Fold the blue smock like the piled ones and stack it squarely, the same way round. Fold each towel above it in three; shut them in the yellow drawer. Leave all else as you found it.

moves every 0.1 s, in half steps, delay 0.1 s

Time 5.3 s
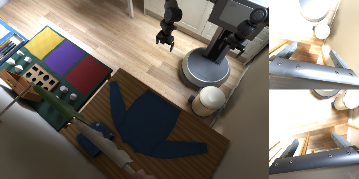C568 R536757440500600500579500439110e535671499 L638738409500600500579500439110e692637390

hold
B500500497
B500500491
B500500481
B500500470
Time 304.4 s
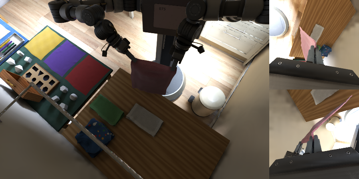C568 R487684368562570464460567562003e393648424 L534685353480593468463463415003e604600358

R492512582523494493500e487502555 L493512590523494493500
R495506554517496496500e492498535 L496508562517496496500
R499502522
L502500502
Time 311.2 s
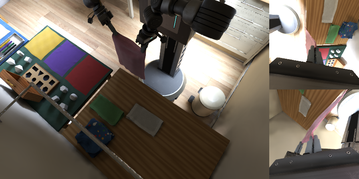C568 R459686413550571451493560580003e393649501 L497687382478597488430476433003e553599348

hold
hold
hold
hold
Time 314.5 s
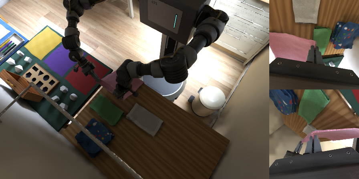C568 R420742365550571450491562578003e393674462 L458743334476596486432473432003e530647333

hold
hold
L503498504
hold
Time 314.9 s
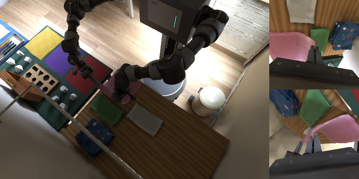C568 R418745362549571449491562578003e395676458 L456745331476596486431473433003e528651334

hold
hold
R498500498 L500502496
R500500498
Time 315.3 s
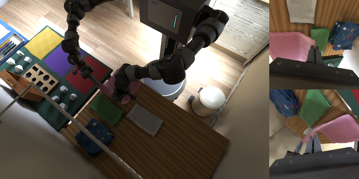C568 R418745362549571449491562578003e395676458 L456745331476596486431473433003e528651334

hold
hold
hold
hold
hold
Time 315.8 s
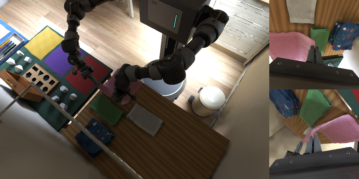C568 R418745362549571449491562578003e395676458 L456746330476596486431473433003e528651334

hold
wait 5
R480498501496500503500 L482498500491500509500
R464502499493500505500 L464502499484500516500
R464518498491500505500 L464520499484500516500
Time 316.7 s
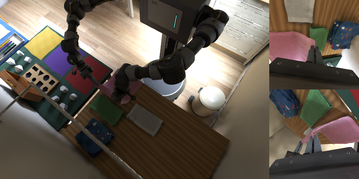C568 R415745362548571448490563577003e395676458 L454745330472594482433468434003e528651334

R476538495491500505500 L474536495489500511500
R485550492491500507500 L483548492491500507500
R487550492493500507500 L487548490491500507500e483534510
R494546499493502507500 L496546500491500507500
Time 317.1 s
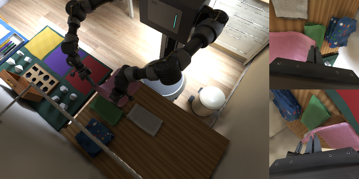C568 R411752361545570444487567573003e395680458 L449753329466591475435458437003e525657336

R501544506491502507500 L501542506491500507500
R505542511491500507500 L504542513491500507500
R504542513491500507500 L505540511491500507500
R512540518491500505500 L512540516493500507500
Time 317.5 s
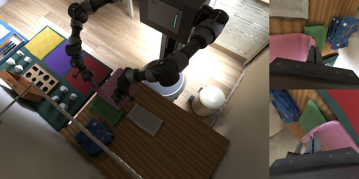C568 R411761362542569440484570570003e396686459 L449762330462587469437451439003e523664337

R519538525491500505500 L519538525493500507500
R523534529491500505500 L525536529491500505500e509540493
R522534531491500507500 L522534531491500505500e509544495
R524536531491500505500 L523536529493500505500e506540499
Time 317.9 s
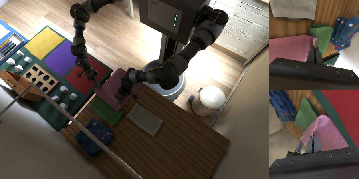C568 R414769367539567437482573566003e396691465 L453770335459584465439446442003e524670336

R523536527493500505500 L523536527493500505500e500528504
R523538529494500503500 L523538529493500505500e497532508
R523536529493500505500 L522536531493500505500e503542504
R519534529493500505500 L521534527493500505500e512552501
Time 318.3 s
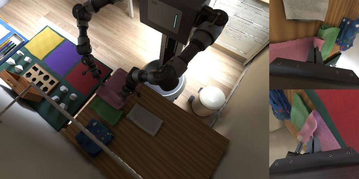C568 R419777373537565433479576562003e397697472 L457777341455580461441441445003e525678337

R519530525493500505500 L519530525493500505500
R517530522494500503500 L517530522495500505500
R518528520496500503500 L516528520496500503500
R510518513 L510518513
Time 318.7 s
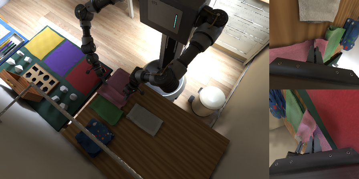C568 R422783378535563431477578559003e398701477 L461783346453577458443437447003e526686337

R505508507498500502500 L505506507498500502500
L502500500
hold
hold
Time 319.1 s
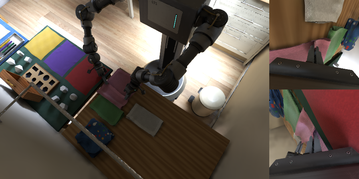C568 R423785379534563430476578558003e398703479 L462785347452576457444436448003e526689338

hold
hold
R500498500 L500498500
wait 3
R502496500500500500511 L500500500500500500517
R502494500
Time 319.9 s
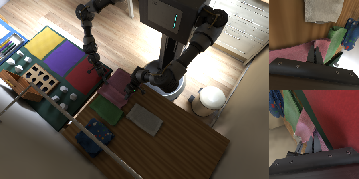C568 R423785379534563430476578558003e398703479 L462785347452577457444436448003e526689338

R500492500
R500490502 L504498502
R495484511e493482509 L512498514
R489476523 L521496523
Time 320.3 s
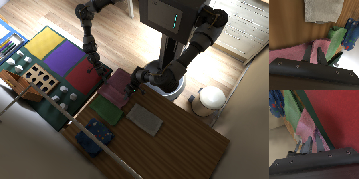C568 R423783379534563430476578558014e398702479 L462785347452577457444436448020e526689338

R484472530 L527496528
R488474531 L527496528
R492482519 L518498518
R497492508
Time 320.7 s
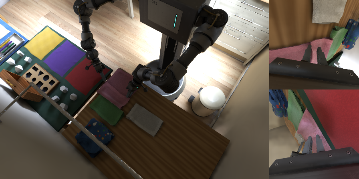C568 R421778384534563430476578558014e396697484 L467784353452577457444436448020e527690338

hold
hold
hold
R503492506510506497526 L505490507505498495520
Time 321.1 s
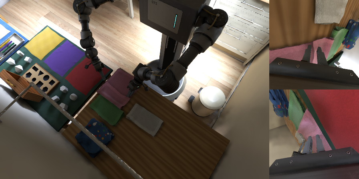C568 R420777385534563430476578558014e396697486 L468784353452577457444436448020e527691338

R506486513521512495500 L509482511509498491500
R510478517527516491500 L511476511513498490500
R512480518527516491500 L513478510513498490500
R510480517527516491500 L513476512514498488500
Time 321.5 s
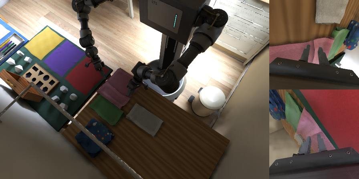C568 R421775387532569435483571568029e395693486 L469781355456581461442441444035e528689337

R510480517527514491500 L510476513514498488500
R510480517527514491500 L510476513512498487500
R512484518527516491500 L512480514512498487500e494474497
R518496518525522495500 L516492518511496489500
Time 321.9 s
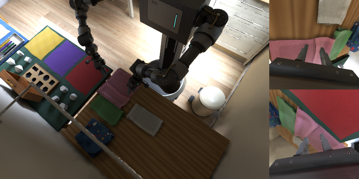C568 R423772391530578445494560580040e393688484 L471777357463587467439451438040e528685335

R524508521524526501500 L519504525511494489500
R530514522524528505500 L523512529512494487500
R530516522524528505500 L521512529512494487500
R530516522524528505500e501496456 L521512529512496487500
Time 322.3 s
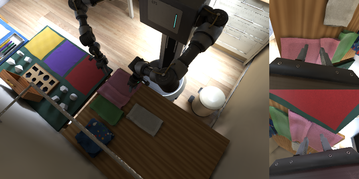C568 R427771395523586454509545589040e393687480 L474776361471592473437461433040e527684336

R530516522524528505500 L521514529511496489500
R530514522524528505500 L523512529511494489500
R530514522524530505500 L523512529512494487500
R529514524524530505500 L521512529512494487500
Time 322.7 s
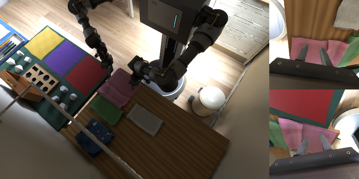C568 R433775400511594467528529592040e394687470 L479779368481596481437473427040e526686337

R529514524524530505500 L521512529512496487500
R529514524524528505500 L523512529511496489500e498504504
R529514524524528505500 L522512531513494490500e491494507
R531514524524530505500 L523510529512494487500e489488507
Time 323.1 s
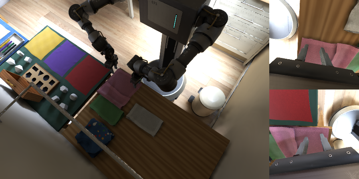C568 R439778404502598481545516588040e397688458 L483781374489599489437484424040e525688339

R529512524524528505500e529496427 L521510527512496487500e491494507
R518508516516518504500e521492448 L512506518507498493500
hold
hold
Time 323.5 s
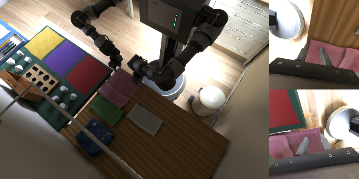C568 R444780409497600495560506580040e402687445 L487783379497600496439495421040e523687340

hold
hold
R504514502500500500494 L502510500500500500494
R507530505 L502520500
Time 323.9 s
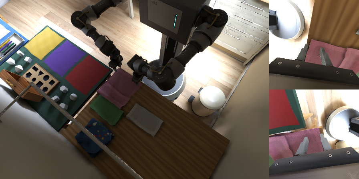C568 R444780409497600496560505580040e402687444 L487783379497600496439495421040e523687340

R509540509 L502526500
R507540509 L500524502
R503534506 L502524502
R501526504 L500520500
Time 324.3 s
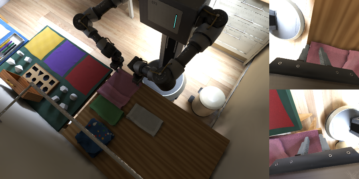C568 R446787410497600496560505580034e403693445 L487788379497600496439495421034e524690341

L500514498
R500504500
L500502500
hold
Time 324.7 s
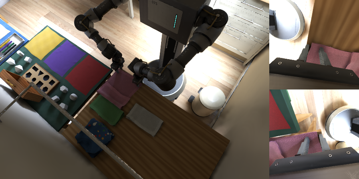C568 R446790411496600496560506580034e404695446 L487790379497600496439494421034e524692342

hold
R498502498500500500494 L498502498500500500494
R497502494 L495502493
R493504491 L493502491
R493504491502500498494 L493502491502498498494
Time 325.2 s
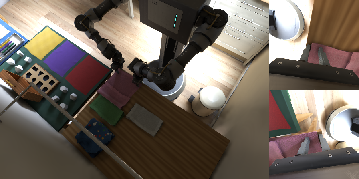C568 R446790410496600495560506580029e404695446 L487790379496600495439494421028e524692342

R493502491 L493502491
R493504491500500500494 L495502491500500500494
hold
R498504500500500500494 L498504498500500500494
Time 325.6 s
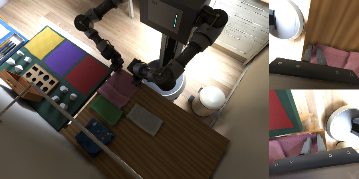C568 R444790408497600496560506580018e404694445 L486790377497600496440495421016e524692341

R498504500
R500504500502502498496 L500504500500500500497
hold
R500504502500500500497 L500504500500500498497
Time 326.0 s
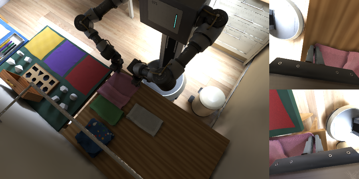C568 R444790408496600495560506580009e404694445 L485790377496600495439494421006e524692341

hold
R500504502500500498497
R500504502502500498500
hold
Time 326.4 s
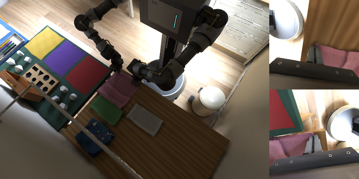C568 R444790408497600495560506579004e404694446 L485790377497600495439494421003e524691341

hold
R494474497502500498500 L497474494502500498500
R489446491504500497500 L494446487504500499500
R484438482504500497500 L488436480504500499500
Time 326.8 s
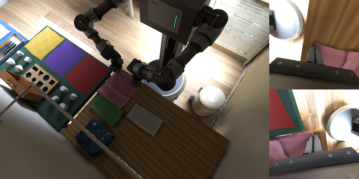C568 R444789408497600496560505580004e403693446 L485789377497600496439495421003e524691341

R484450480504500497500e496456487 L489450478504500497500
R484458480504500499500e496458487 L485458478504500497500
R483460478504500497500e498452484 L483460476504500497500
R477464475505500495500e498450486 L477462473506500497500
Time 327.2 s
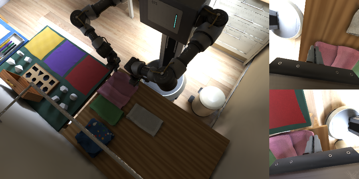C568 R441778404499600499560502580004e402684444 L483778372499600499439498421003e525682338

R471464470505500495500e500452486 L473466470506500497500
R470466466505500495500 L470468466506500497500
R470468464505500495500 L468468466506500499500
R468474462503502494500 L467472462506500501500
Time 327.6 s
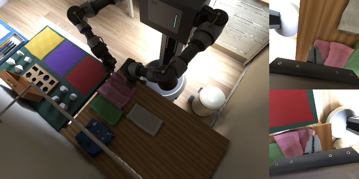C568 R435770398503600502560497580004e401675441 L478770366501600503439503421003e524677337

R465478457499502494500 L467480458506500501500e496478501
R466484453499500494500 L466484453506500503500
R466488453499500496500 L466486453
R466496453496500498500 L466496453501498504500
